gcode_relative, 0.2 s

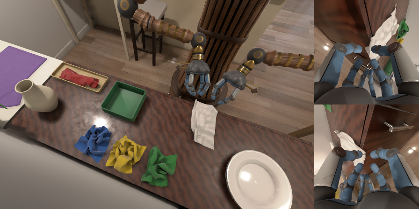R 519 -49 24, 71 30 -64, -69 47 -55, 40, tips 0 -29 178, 28 0 177, 0 30 177, -28 0 177. L 521 75 24, 70 -32 -64, 71 45 54, 43, tips 0 32 178, 31 0 179, 0 -31 179, -32 0 179. Base. Camera 1036 -112 745, -44 -15 -88, -35 93 2

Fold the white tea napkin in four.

T1 G91 G1 X0.0 Y0.0 Z0.0 A0.0 B0.0 C0.0 S44.6
T1 M100 (thumb) 0.0 -2.0 0.4
T1 M100 (index) 1.8 1.0 0.6
T1 M100 (middle) 0.0 -1.1 0.5
T1 M100 (ring) -0.9 1.0 0.6
